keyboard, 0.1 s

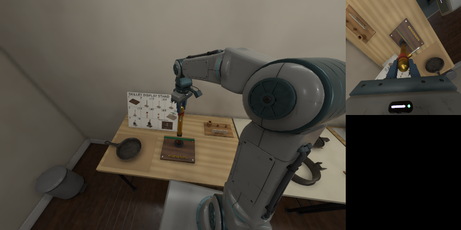R 45 419 454, 0 100 0, -68 0 -74, 29. Base. Camera 791, 0 71 70, 100 0 0

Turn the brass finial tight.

> e11 x29
